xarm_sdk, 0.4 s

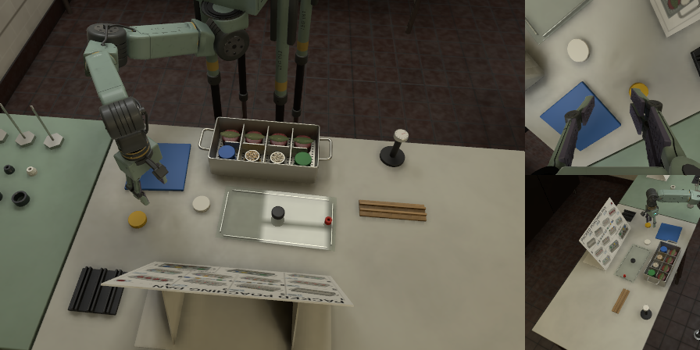R 763 53 96, -1 0 -100, 96 -29 -1, 58. Base. Camera 1162 516 933, -53 -22 -82, -39 92 0
arm.set_servo_cartesian([762.8, 53.1, 96.1, -179.4, 0.0, 73.3])
arm.set_gripper_position(410)
base.move(0.0, 0.0, 0.0)

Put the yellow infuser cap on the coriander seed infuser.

arm.set_servo_cartesian([814.2, 27.4, 59.5, -180.1, 0.1, 63.9])
base.move(-0.1, 0.0, 0.0)
